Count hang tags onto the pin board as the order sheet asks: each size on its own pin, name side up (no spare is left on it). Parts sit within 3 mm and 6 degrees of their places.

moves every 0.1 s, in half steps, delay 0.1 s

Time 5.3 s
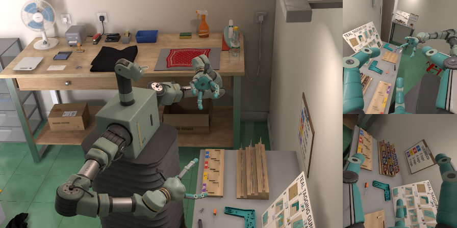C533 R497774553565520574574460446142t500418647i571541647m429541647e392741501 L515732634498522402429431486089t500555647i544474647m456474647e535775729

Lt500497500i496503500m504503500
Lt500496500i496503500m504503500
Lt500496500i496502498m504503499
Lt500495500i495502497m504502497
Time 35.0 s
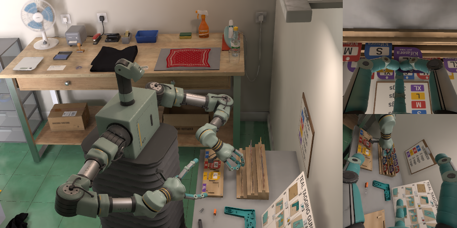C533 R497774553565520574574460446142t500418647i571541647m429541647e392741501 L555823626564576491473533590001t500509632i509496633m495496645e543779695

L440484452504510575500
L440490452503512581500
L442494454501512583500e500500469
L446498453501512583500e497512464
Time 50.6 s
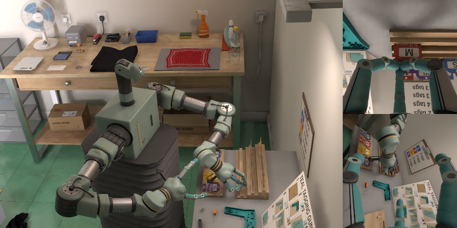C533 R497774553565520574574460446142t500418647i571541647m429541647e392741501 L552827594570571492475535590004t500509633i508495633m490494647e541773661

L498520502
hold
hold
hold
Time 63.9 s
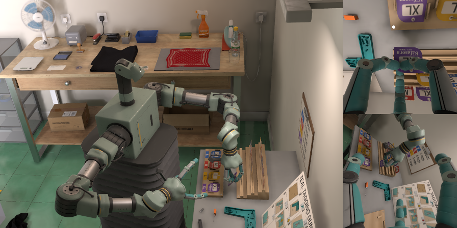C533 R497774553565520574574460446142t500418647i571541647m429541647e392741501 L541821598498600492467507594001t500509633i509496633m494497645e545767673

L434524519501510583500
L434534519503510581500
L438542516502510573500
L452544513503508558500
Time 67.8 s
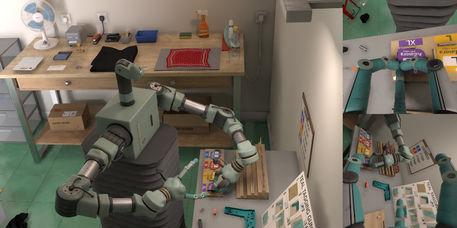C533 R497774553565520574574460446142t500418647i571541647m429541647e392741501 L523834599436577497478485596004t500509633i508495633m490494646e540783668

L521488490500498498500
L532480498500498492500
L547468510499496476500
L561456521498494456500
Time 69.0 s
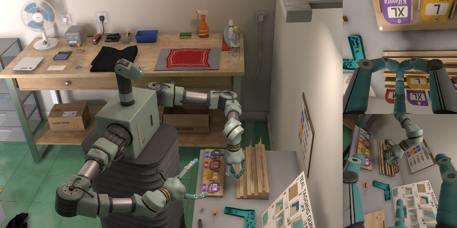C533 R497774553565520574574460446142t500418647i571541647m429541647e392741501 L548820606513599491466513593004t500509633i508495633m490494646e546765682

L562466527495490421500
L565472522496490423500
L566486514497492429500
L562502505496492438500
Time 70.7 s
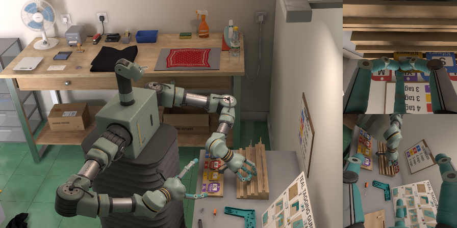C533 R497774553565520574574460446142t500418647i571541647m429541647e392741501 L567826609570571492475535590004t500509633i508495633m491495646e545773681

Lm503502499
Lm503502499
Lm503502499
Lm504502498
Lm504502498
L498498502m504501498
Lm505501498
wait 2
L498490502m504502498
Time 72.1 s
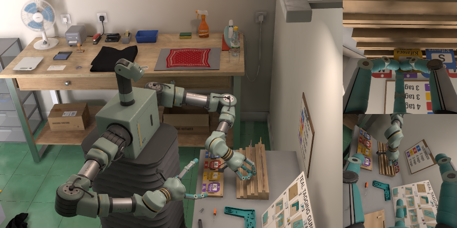C533 R497774553565520574574460446142t500418647i571541647m429541647e392741501 L567822609570571492475535590001t500509632i509496633m495496646e545771681

L464460515501504526500m503503498
L445472523503506546500
L432484527504508562500
L426494526504510575500m503503498
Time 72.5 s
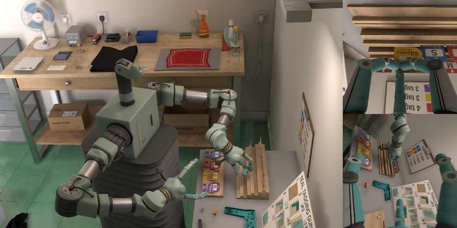C533 R497774553565520574574460446142t500418647i571541647m429541647e392741501 L561818611559580491472531591001t500509632i509496633m494497646e546766683

L428500526503510581500e502498540
L430506526503510583500
L433510525504510585500
L435512522502510585500
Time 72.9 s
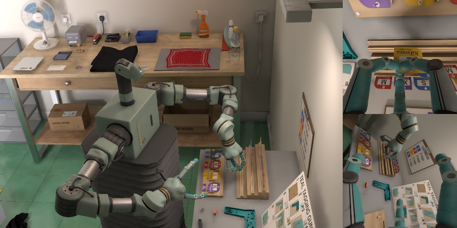C533 R497774553565520574574460446142t500418647i571541647m429541647e392741501 L548820615515599492467513593001t500509633i509496633m494497646e546764690

L435512522501510583500
L435518522501510583500
L433524525503510583500
L435534524503510579500
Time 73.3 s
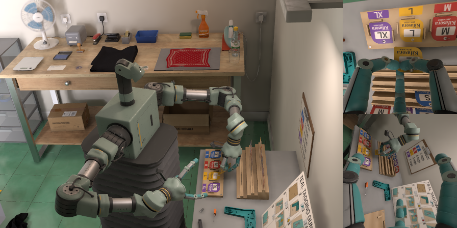C533 R497774553565520574574460446142t500418647i571541647m429541647e392741501 L538822618476597493469499595001t500509632i509496633m494497646e546767693

L439542522504510573500
L452546517503508558500
L466542513502504540500
L481530508501502524500
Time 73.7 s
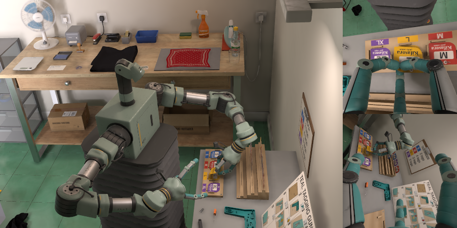C533 R497774553565520574574460446142t500418647i571541647m429541647e392741501 L528829621442581497476487596001t500509632i509496633m494497646e544775692

hold
hold
hold
hold
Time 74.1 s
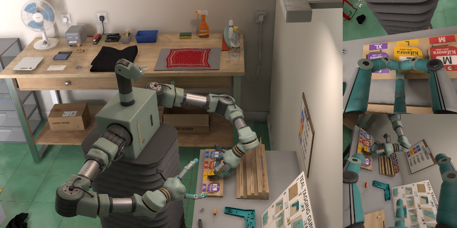C533 R497774553565520574574460446142t500418647i571541647m429541647e392741501 L526831622436577497478485596001t500509632i509496633m494497646e544779691

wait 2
L499500504e496510501
L501504504498498498500
L501506504
L500508502
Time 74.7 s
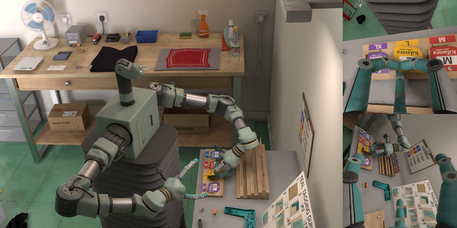C533 R497774553565520574574460446142t500418647i571541647m429541647e392741501 L526832622436577497477485596001t500509632i509496633m494497646e543780691

L498510502
L498510502
hold
hold
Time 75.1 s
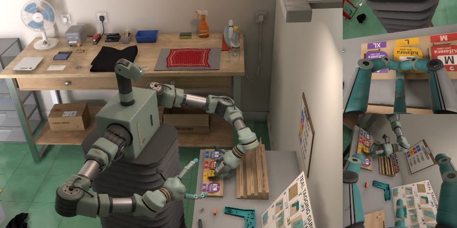C533 R497774553565520574574460446142t500418647i571541647m429541647e392741501 L527834622436577496477486596001t500509632i509496633m494497646e543781691

L498500502
hold
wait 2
Lm498499500
hold
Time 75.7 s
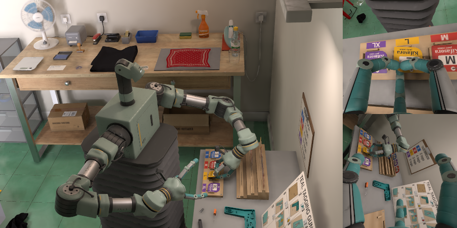C533 R497774553565520574574460446142t500418647i571541647m429541647e392741501 L527834622436577496477486596001t500509632i509496633m494497646e543782691

hold
Lm498499500
hold
hold
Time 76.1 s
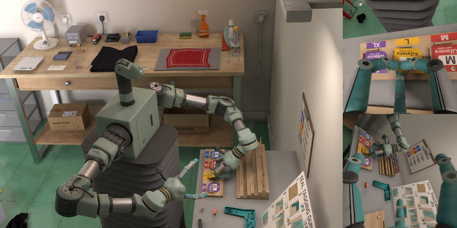C533 R497774553565520574574460446142t500418647i571541647m429541647e392741501 L527834622436577496477486596003t500509633i508495633m492496646e543782691

hold
Lm499499501
hold
hold
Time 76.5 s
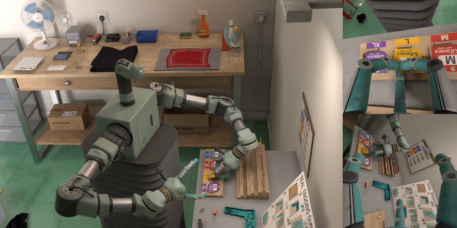C533 R497774553565520574574460446142t500418647i571541647m429541647e392741501 L527834622436577496477486596004t500509633i508495633m491495646e543782691

hold
hold
hold
L496498499
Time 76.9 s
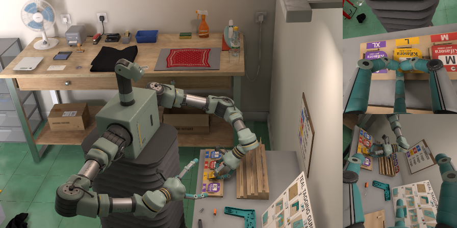C533 R497774553565520574574460446142t500418647i571541647m429541647e392741501 L527834622436577496477486596004t500509633i508495633m490495647e543782691

L493498493
L491498485
L492498481
L498496480
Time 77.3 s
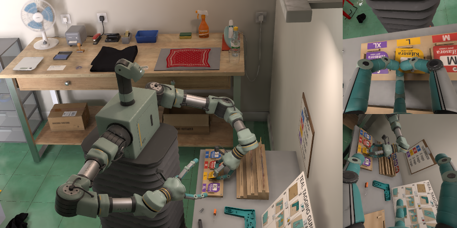C533 R497774553565520574574460446142t500418647i571541647m429541647e392741501 L526834621436577496477486596004t500509633i508495633m490495647e543782690

L507494482
L521486490499498496500
L536478497500498490500
L552464508498496470500
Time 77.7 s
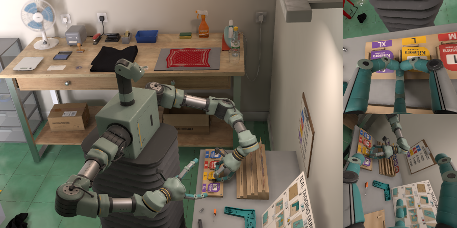C533 R497774553565520574574460446142t500418647i571541647m429541647e392741501 L527833617437578496476486596004t500509633i508495633m490495647e543780687

L566452518498494447500
L570446525497492429500
L568444528497490419500
L564448529496490415500
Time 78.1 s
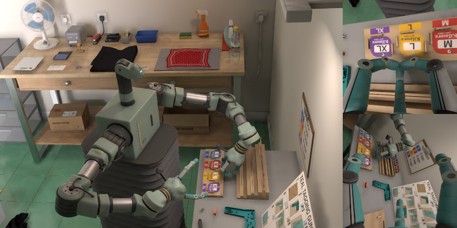C533 R497774553565520574574460446142t500418647i571541647m429541647e392741501 L536828619455589494472492596004t500509633i508495633m490495647e545774691

L562450527496490413500e504456542
L560454525494488412500e501468538
L560456525495488411500e501474526
L564458525495488411500
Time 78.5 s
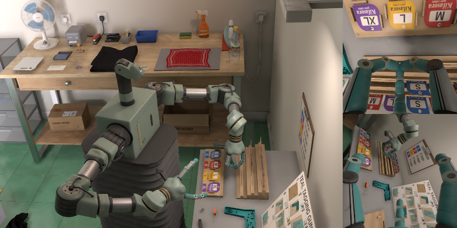C533 R497774553565520574574460446142t500418647i571541647m429541647e392741501 L548822623499600492466508594004t500509633i508495633m490495647e546766699

L567462522496490413500
L572474513495490418500
L572488507496492423500
L559510501496492438500
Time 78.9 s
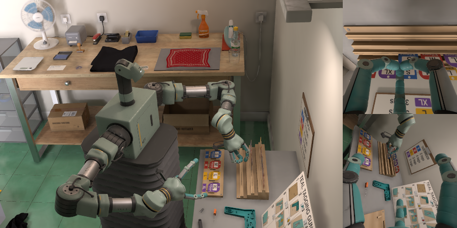C533 R497774553565520574574460446142t500418647i571541647m429541647e392741501 L560816626545589491469525592004t500509633i508495633m490495647e546763701

L543530500497494452500
L522544500
L510548500499500484500
L502544502
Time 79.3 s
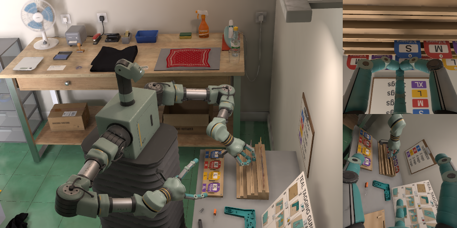C533 R497774553565520574574460446142t500418647i571541647m429541647e392741501 L569820626569572492474535590004t500509633i508495633m490495647e545772699

L498536502
L498524502
L498512502
hold
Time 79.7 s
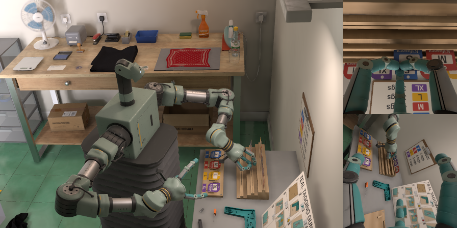C533 R497774553565520574574460446142t500418647i571541647m429541647e392741501 L569826626570570492475535590004t500509633i508495633m490494647e544775699

hold
hold
Lm503502499
hold
Lm503502499
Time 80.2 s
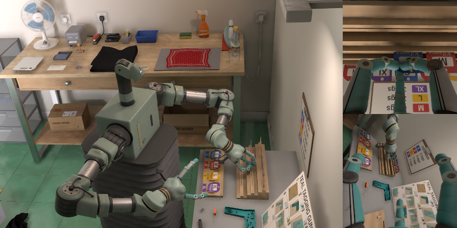C533 R497774553565520574574460446142t500418647i571541647m429541647e392741501 L569826626570571492475535590003t500509633i508495633m491495646e544776699

Lm503502498
Lm503502498
Lm504502498
Lm504501498
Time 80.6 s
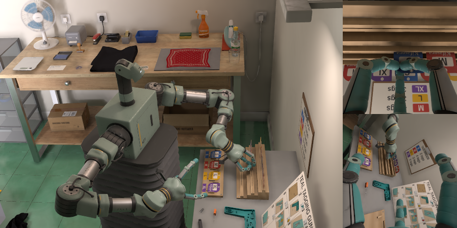C533 R497774553565520574574460446142t500418647i571541647m429541647e392741501 L569826626570571492475535590001t500509633i508495633m494496645e544776699

hold
Lm504501498
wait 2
L498488502
L498478502
L498466502
L497460505500500502500
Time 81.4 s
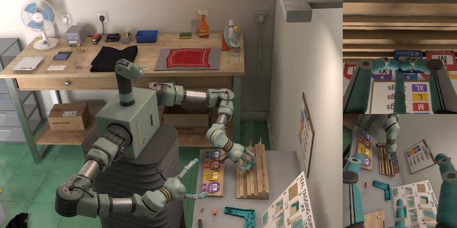C533 R497774553565520574574460446142t500418647i571541647m429541647e392741501 L569824626570570492475535590001t500509632i509496633m494496645e544774699

L485458517500500512500
L471462532501502524500m503502499
L453472552502504544500m503503499
L441484566503508560500m503503498
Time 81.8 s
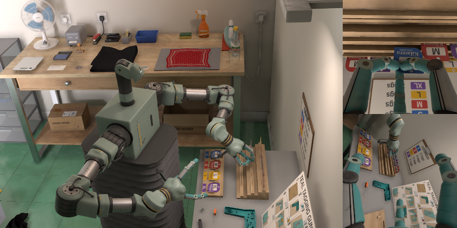C533 R497774553565520574574460446142t500418647i571541647m429541647e392741501 L566819629565575492473533590001t500509632i509496633m494496645e545770701

L434494573504510575500m503504498
L433502574503510583500
L434506569504510585500
L437508567502510587500
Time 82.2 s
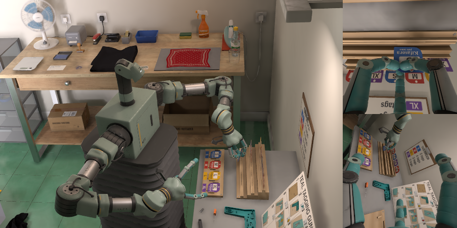C533 R497774553565520574574460446142t500418647i571541647m429541647e392741501 L555819641527596492467517593001t500509633i509496633m494497646e542763716

L439510566502512587500
L439512566503510589500
L437518567503510589500
L437526567502510587500
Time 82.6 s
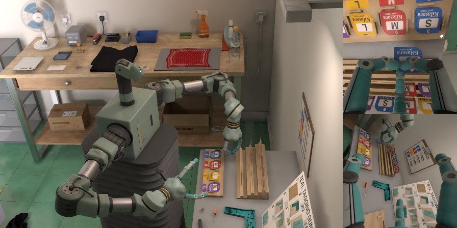C533 R497774553565520574574460446142t500418647i571541647m429541647e392741501 L545821650486599493468502595001t500509633i509496633m494498646e540763722

L439534564501510581500
L442540560501510571500
L454544547502508555500
L469542532501504536500
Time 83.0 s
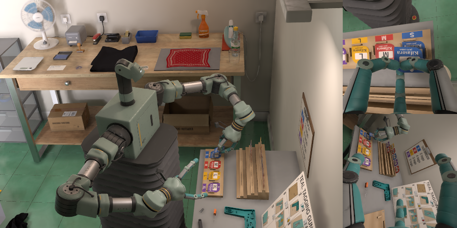C533 R497774553565520574574460446142t500418647i571541647m429541647e392741501 L535827659447584496475489596001t500509633i509496633m494498646e538766726

L483530517502502522500
L492516510
hold
L496500503
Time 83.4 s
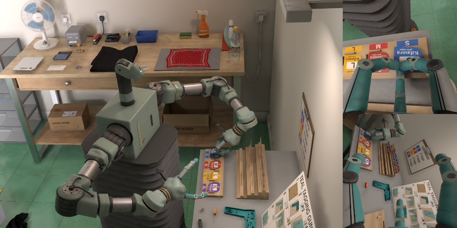C533 R497774553565520574574460446142t500418647i571541647m429541647e392741501 L532831662436577497478485596001t500509632i509496633m494498646e538771725

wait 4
L498500500
hold
hold
hold
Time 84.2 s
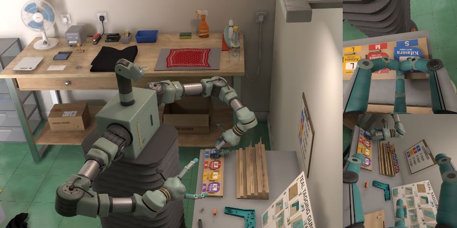C533 R497774553565520574574460446142t500418647i571541647m429541647e392741501 L532832662436577497478485596001t500509632i509496633m494498646e538771725

L500500500498500498500
L500502498
L500506500e498512498
L498508500e497516496
L498510500
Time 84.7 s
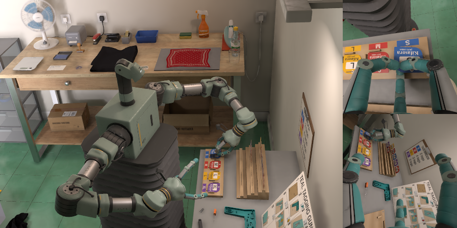C533 R497774553565520574574460446142t500418647i571541647m429541647e392741501 L532832662436577497478486596001t500509632i509496633m494498646e537771725

L498510500
hold
L498504502
Lm503500498
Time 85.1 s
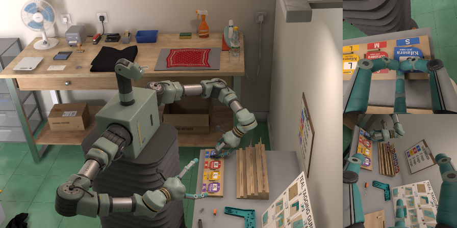C533 R497774553565520574574460446142t500418647i571541647m429541647e392741501 L532834662436577497478486596001t500509633i509496633m494498646e537774725

Lm504499498
Lm505499498
hold
Lm499498500
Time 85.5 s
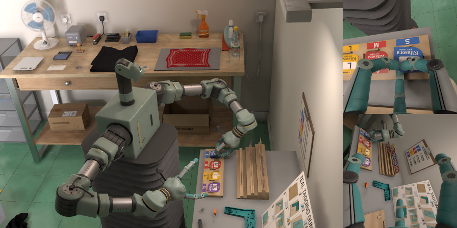C533 R497774553565520574574460446142t500418647i571541647m429541647e392741501 L532834662436577497478486596001t500509632i509496633m494496645e537774725

hold
Lm498499500
Lm497500500
hold
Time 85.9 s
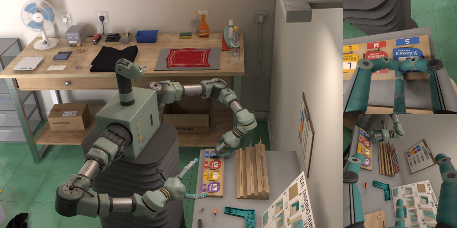C533 R497774553565520574574460446142t500418647i571541647m429541647e392741501 L532834662436577497478486596002t500509632i509495633m493495646e537774725

hold
Lm499499501
hold
hold
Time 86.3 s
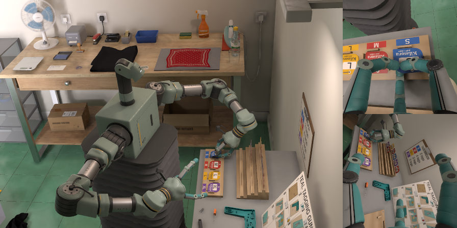C533 R497774553565520574574460446142t500418647i571541647m429541647e392741501 L532834662436577497478486596004t500509633i508495633m491495646e537774725

hold
hold
hold
L495498497
L492498491
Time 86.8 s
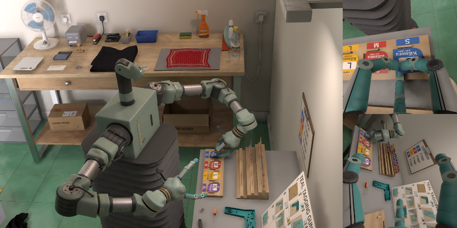C533 R497774553565520574574460446142t500418647i571541647m429541647e392741501 L532834662436577497478486596004t500509633i508495633m490494647e537774725

L491498485
L492498481
L498496480
L506494480
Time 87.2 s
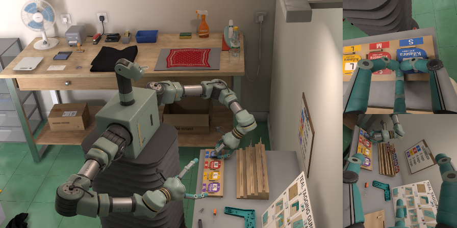C533 R497774553565520574574460446142t500418647i571541647m429541647e392741501 L531834659436577497478486596004t500509633i508495633m490494647e538774723

L521486484499500496500
L534478485498500488500
L550464482496496470500
L559454477496494448500
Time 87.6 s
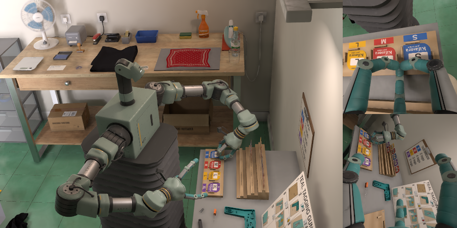C533 R497774553565520574574460446142t500418647i571541647m429541647e392741501 L534833657439579496477487597004t500509633i508495633m490494647e539773721

L564446474497490429500
L562446472497488419500
L558446471494488414500
L555450469494488414500
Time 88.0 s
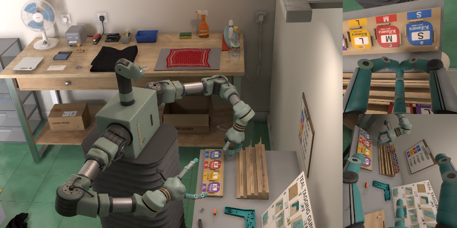C533 R497774553565520574574460446142t500418647i571541647m429541647e392741501 L545826653470595493470497595004t500509633i508495633m490494647e539767723

L554452472494488414500
L554456472496488413500
L558458471495488411500
L560464472494490412500e509512470
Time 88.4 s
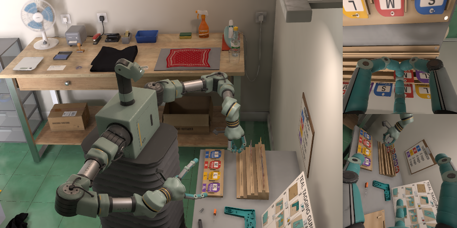C533 R497774553565520574574460446142t500418647i571541647m429541647e392741501 L555819648517598491467514593004t500509633i508495633m490494647e539763724

L567474475494490416500
L567488479493490422500
L558510485494492436500
L541530490495494452500
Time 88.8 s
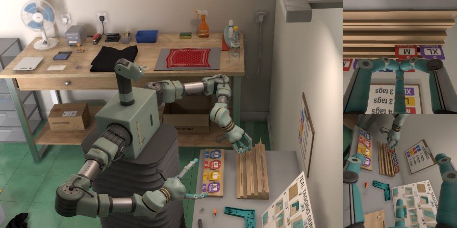C533 R497774553565520574574460446142t500418647i571541647m429541647e392741501 L567816644557582491471530591004t500509633i508495633m490494647e541765720

L522544496498496470500
L510548500499498484500
L502544502
L498536502
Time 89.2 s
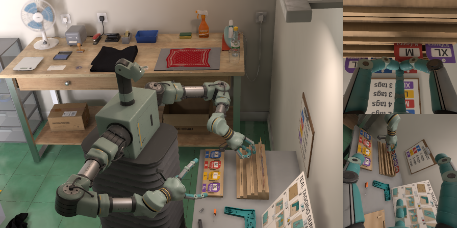C533 R497774553565520574574460446142t500418647i571541647m429541647e392741501 L571823643570571492475536590004t500509633i508495633m490494647e540775717

L498522502
L498512502
hold
hold
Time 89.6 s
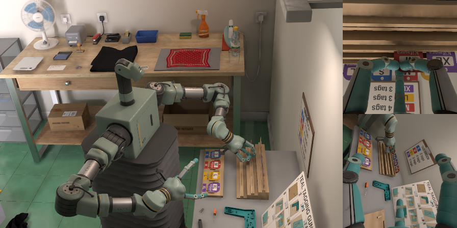C533 R497774553565520574574460446142t500418647i571541647m429541647e392741501 L571826643570570492475536590004t500509633i508495633m490494647e539776717

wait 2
Lm503502499
hold
Lm503502499
Lm503502499
Lm503502498
